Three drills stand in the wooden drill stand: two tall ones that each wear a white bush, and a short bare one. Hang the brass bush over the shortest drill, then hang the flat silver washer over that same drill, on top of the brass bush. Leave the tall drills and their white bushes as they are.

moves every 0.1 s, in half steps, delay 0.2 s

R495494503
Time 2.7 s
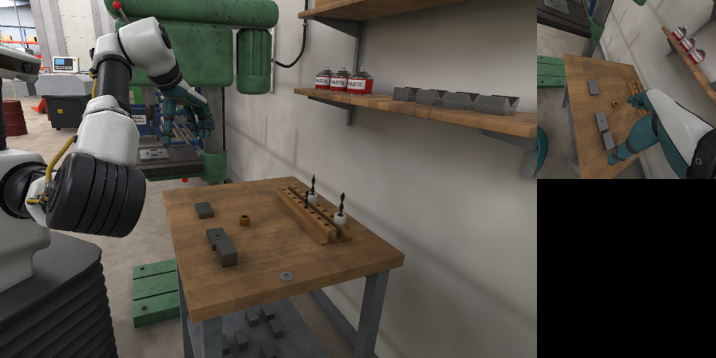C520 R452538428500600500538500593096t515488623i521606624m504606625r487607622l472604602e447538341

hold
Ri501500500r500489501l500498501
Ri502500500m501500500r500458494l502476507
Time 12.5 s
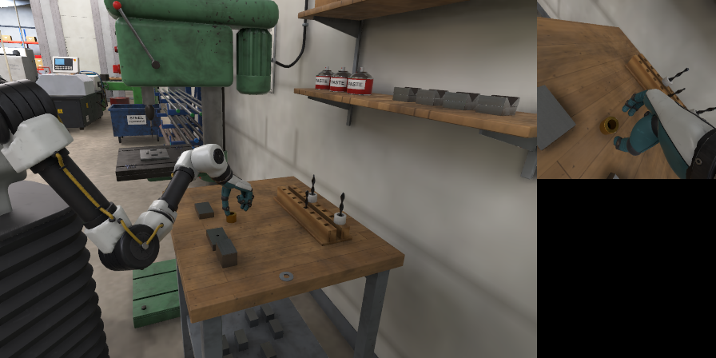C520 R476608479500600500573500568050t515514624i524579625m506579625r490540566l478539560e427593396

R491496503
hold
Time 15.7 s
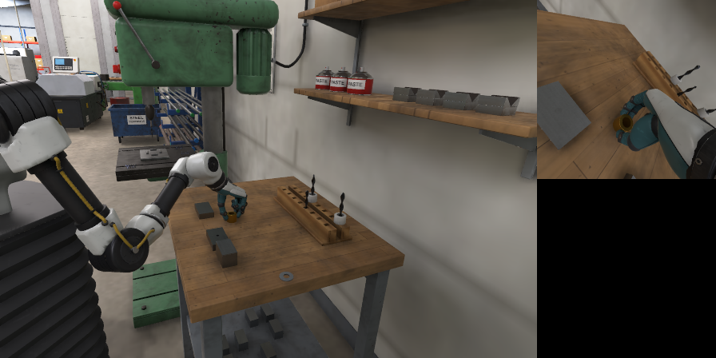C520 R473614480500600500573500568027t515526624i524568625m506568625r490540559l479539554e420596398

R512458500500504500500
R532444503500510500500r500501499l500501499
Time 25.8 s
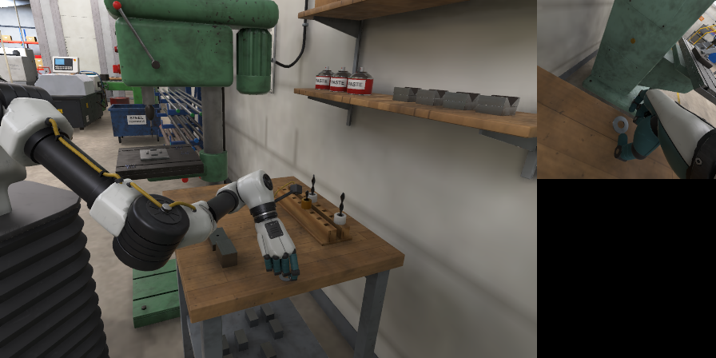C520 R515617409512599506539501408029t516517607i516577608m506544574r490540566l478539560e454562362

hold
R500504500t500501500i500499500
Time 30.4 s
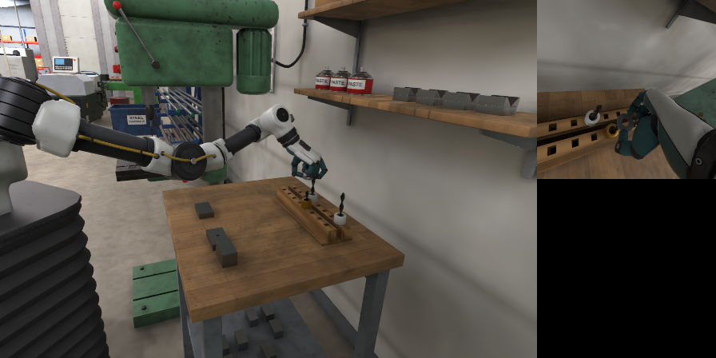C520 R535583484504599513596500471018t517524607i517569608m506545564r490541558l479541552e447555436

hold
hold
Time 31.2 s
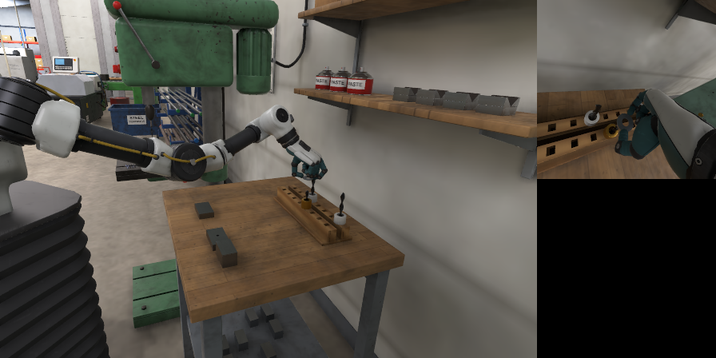C520 R535583484504599513596500471018t517524607i517569608m506545564r490541558l479541552e447556436

R498522498
R498534498
R498536498
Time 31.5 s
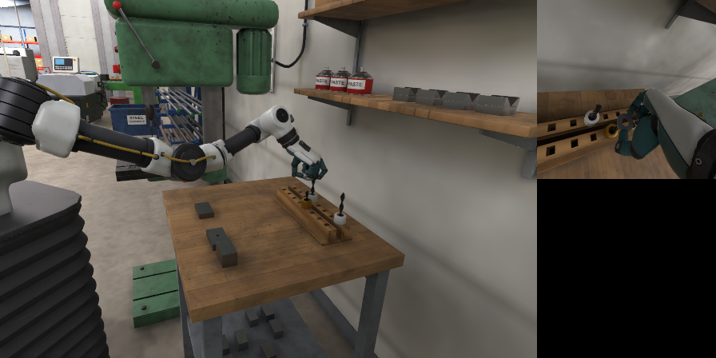C520 R535583484504599513596500470018t517524607i517569608m506545564r490541558l479541552e447556436

R496532497
R496524497
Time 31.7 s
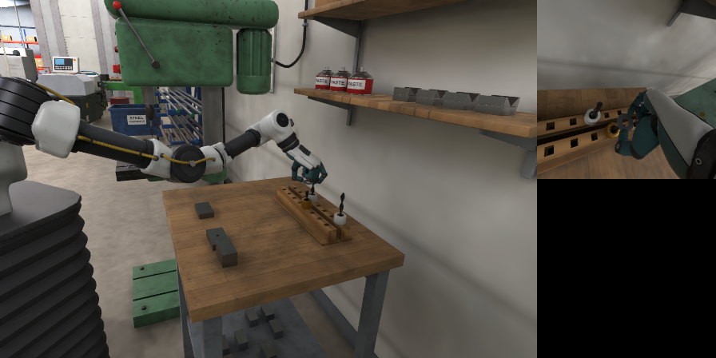C520 R535587484504599513596500471018t517524607i517569608m506545564r490541558l479541552e446557435

R496520497
R496522497
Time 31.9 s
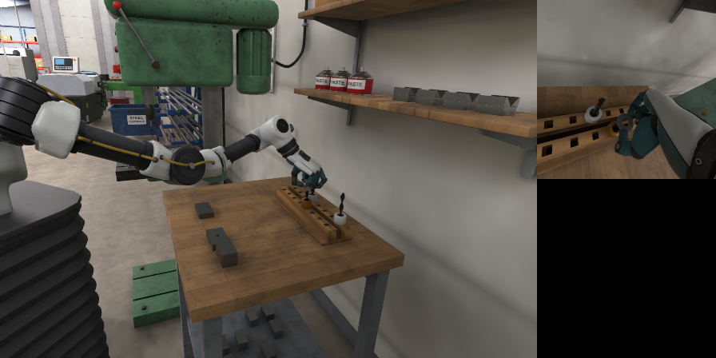C520 R535591483504599513596500470018t517524607i517569608m506545564r490541558l479541552e446558435

R496528499
R496530499
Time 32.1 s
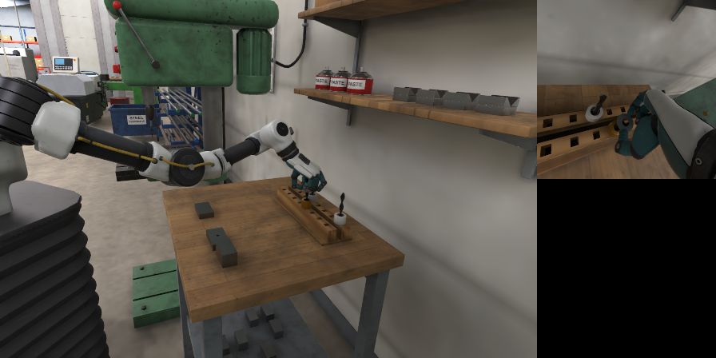C520 R535594483504599513596500471018t517524607i517569608m506545564r490541558l479541552e446559435

R496526499t499502499i501495498r499501500
R496518497
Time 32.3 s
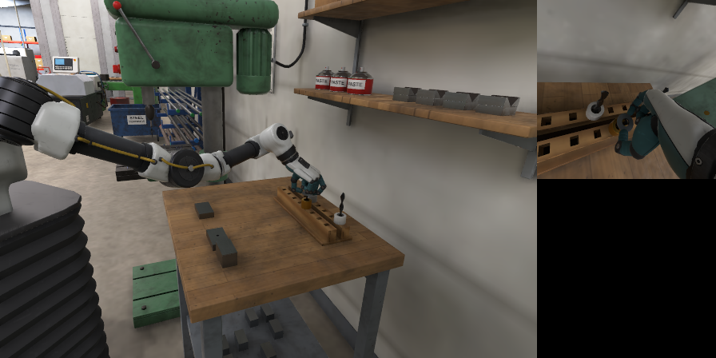C520 R535597483504599513596500471018t517524607i517569608m506545564r490541558l479541552e445560435

R496506497
hold
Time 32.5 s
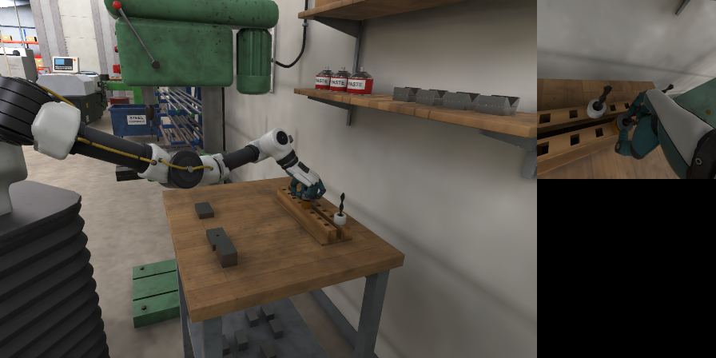C520 R535600484504599513596500471018t517524607i517569608m506545564r490542558l479541552e445560435

hold
Rt499501499i500497499
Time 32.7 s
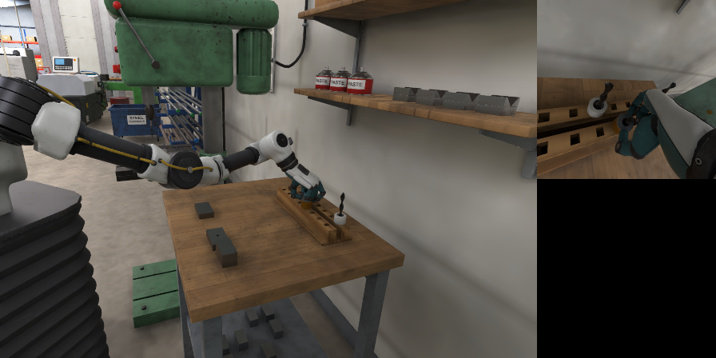C520 R535601483504599513596500471019t517524607i517569608m506545564r490542558l479541552e445560435

Rt499500500i500499500
Rt500498500i500502500
Rt500495500i500505500
Rt499494500i499507500m500499502r500500502l500500502
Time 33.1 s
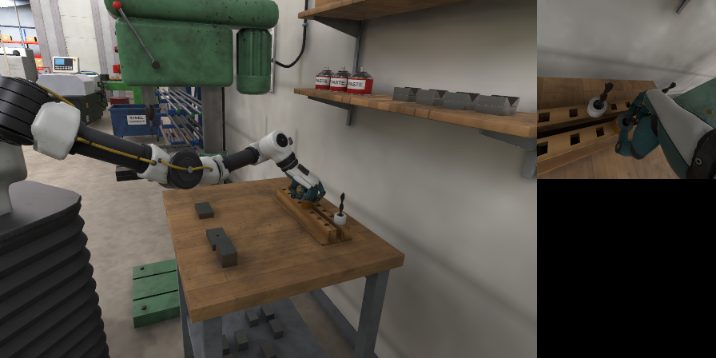C520 R535601483504599513596500471019t517523607i517569608m506545564r490542558l479541552e445560435

Rm500499505r500500503l500499502
Rm500500506r500500504l500498505
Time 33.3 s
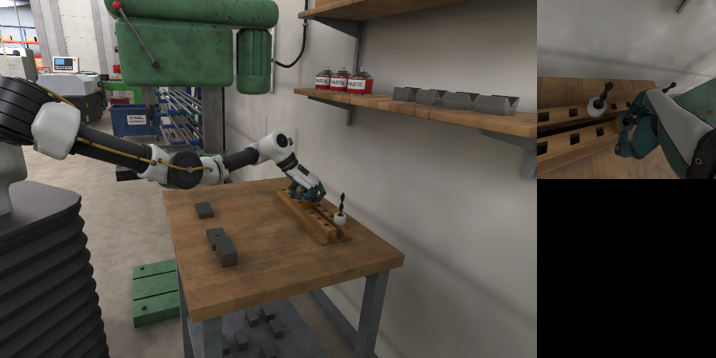C520 R535602483504599513596500471023t517520607i517572608m506545564r490542558l479541552e445560435

Rm500500506r500501503
R496488499m500500505r500500502l501499504
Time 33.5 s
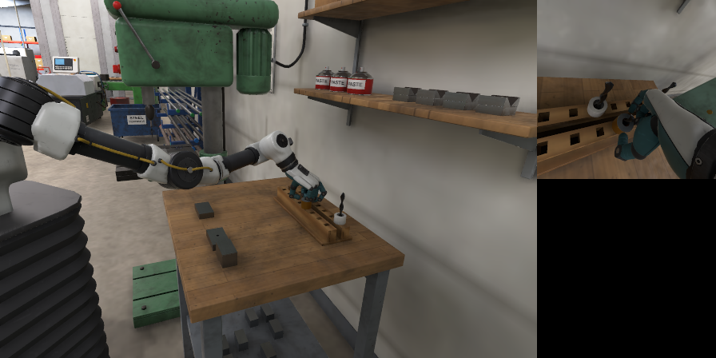C520 R535602483504599513596500471027t516518607i516576608m506544568r490542560l478540554e445560435

R496474499t500501500r500500502
R496452497
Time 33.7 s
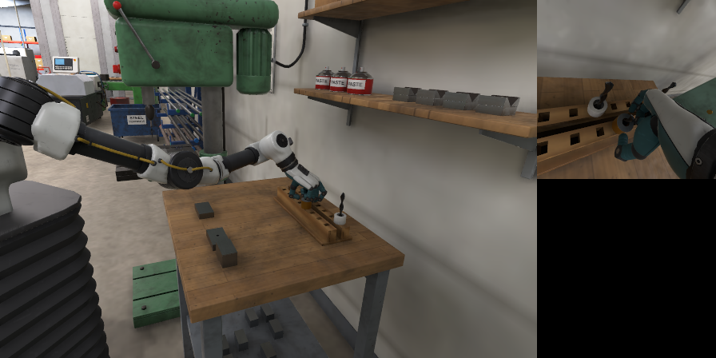C520 R535602483504599513596500471028t516517607i516576607m506544571r490542562l478539557e445561435

R495430495m500500501r500500502l500500501
R479422489t500493508i499510512r500499501
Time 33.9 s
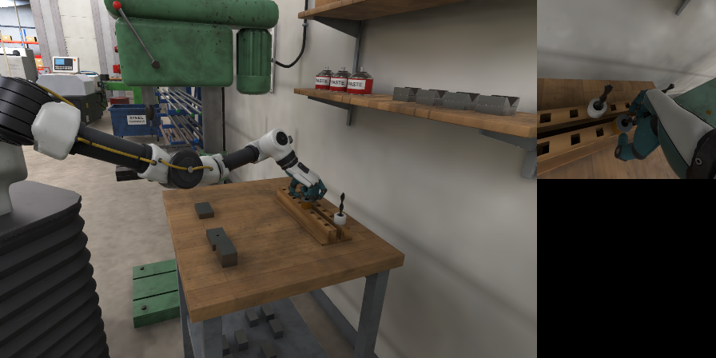C520 R535599484504599513596500471028t516518607i516576607m506544573r490542563l479539559e445560435

R455426479t500487515i499518518r500499501
R432438470t498483516
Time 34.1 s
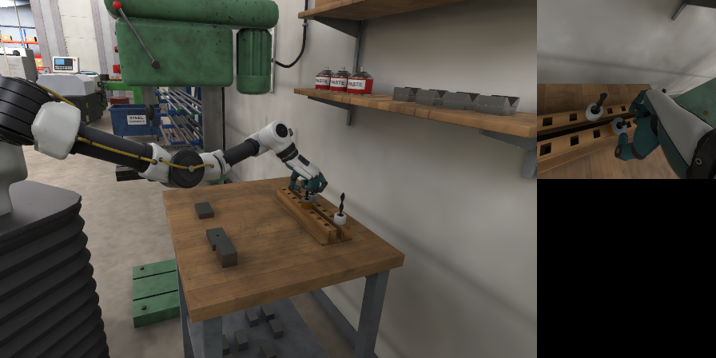C520 R535592483504599513596500471027t516518607i516576608m506544574r490542564l479539559e446560434

R417444463t501488509r500499501
R411450460500500502500
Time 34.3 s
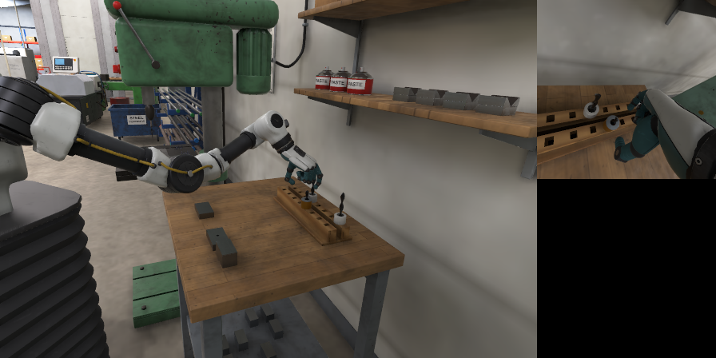C520 R529585481505599513596499470044t516509618i515591623m506544574r490541565l478539559e446562432

R413454461t502498501r500499501
R422458466
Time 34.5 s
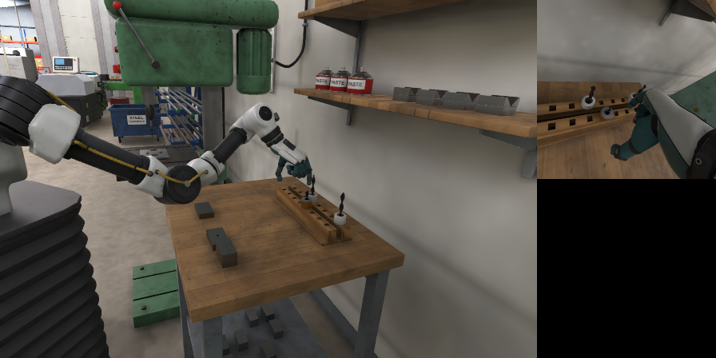C520 R521580477505599513596499470054t516500624i515594625m506544574r490541565l478539559e445568427

R439466473t498499500
R456476481
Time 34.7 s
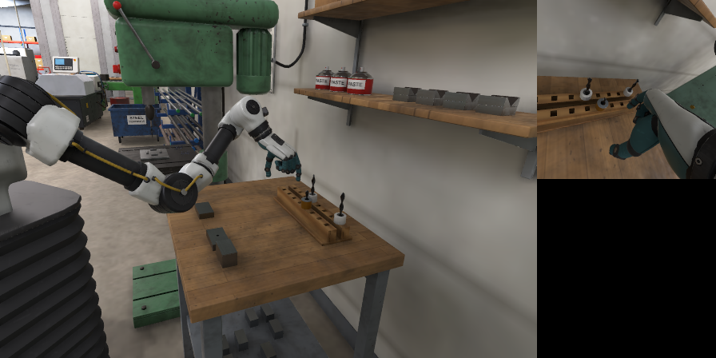C520 R512575474505599514596499470055t517500624i515594625m506544574r490540566l478539559e443572423

R475488490
R490494497
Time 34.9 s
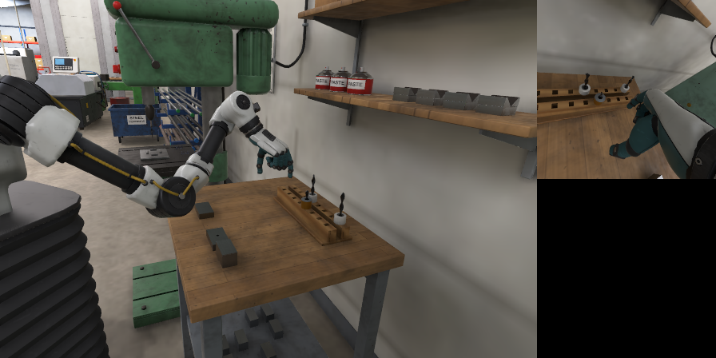C520 R507572471505599514596500471055t516499624i515594625m506544574r490540566l478539559e443574422

hold
hold
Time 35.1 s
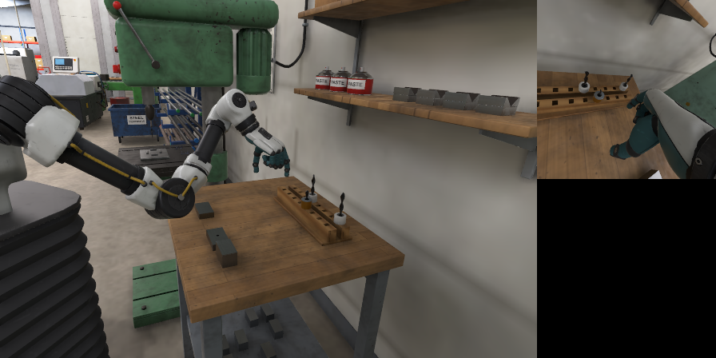C520 R505572471504599513596500470055t515499624i515594625m506544574r490540566l478539559e442574421

hold
hold
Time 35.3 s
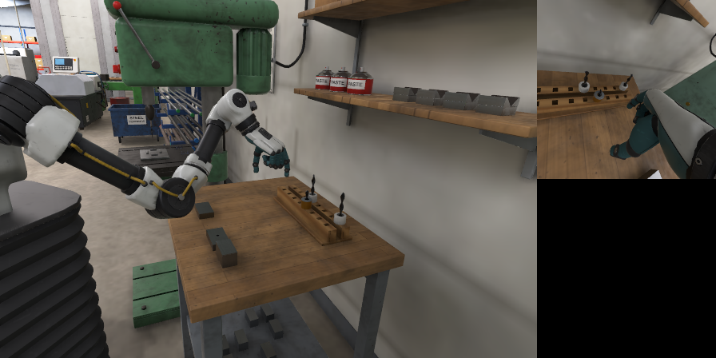C520 R505572471504599513596500470055t515499624i515594625m506544574r490540566l478539559e442574421

hold
hold
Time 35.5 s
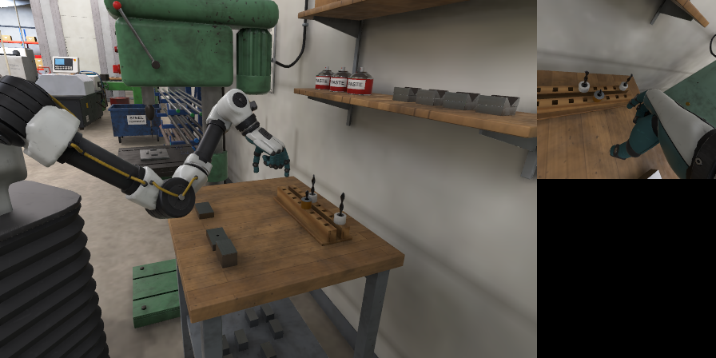C520 R505572471504599513596500470055t515499624i515594625m506544574r490540566l478539559e442574421

hold
hold
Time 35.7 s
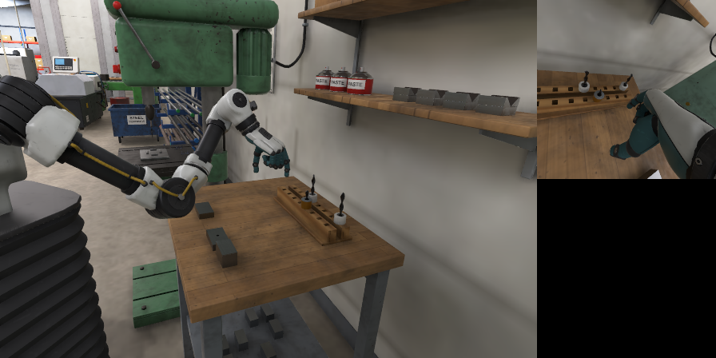C520 R505572471504599513596500470055t515499624i515594625m506544574r490540566l478539559e442574421

hold
hold
